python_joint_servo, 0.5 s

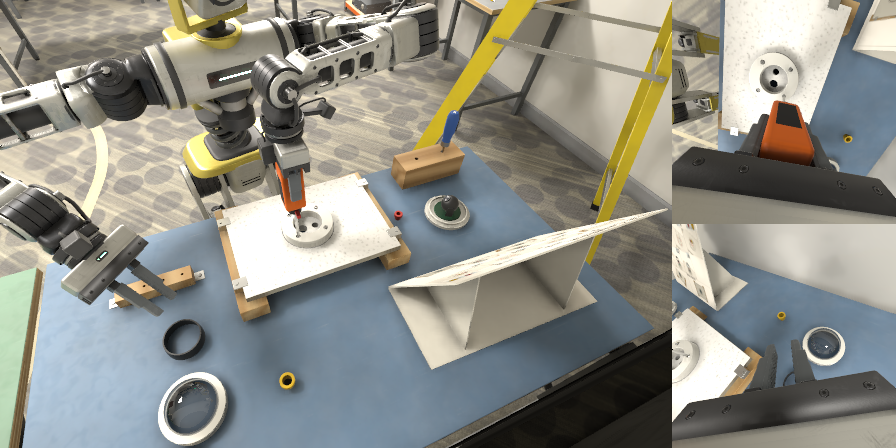R joints 64 91 -66 123 -88 38 -4, 450 -292 198, 63 43 -64, 57 -82 1, 21. L joints 110 14 -92 101 109 -90 -13, 362 -11 236, 0 1 -100, 99 -16 0, 42. Torso joints 408. Base. Camera 814 -197 705, -54 34 -77, 53 85 1
right.servo_j([1.109, 1.584, -1.147, 2.148, -1.538, 0.666, -0.070])
right.gripper.move(0.021)
left.servo_j([1.916, 0.239, -1.601, 1.759, 1.908, -1.567, -0.220])
left.gripper.move(0.042)
torso.move(0.408)
base.move(0.000, 0.000, 0.000)

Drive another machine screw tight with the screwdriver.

right.servo_j([1.110, 1.581, -1.146, 2.144, -1.537, 0.669, -0.071])
left.servo_j([1.903, 0.242, -1.611, 1.768, 1.894, -1.552, -0.223])
left.gripper.move(0.032)
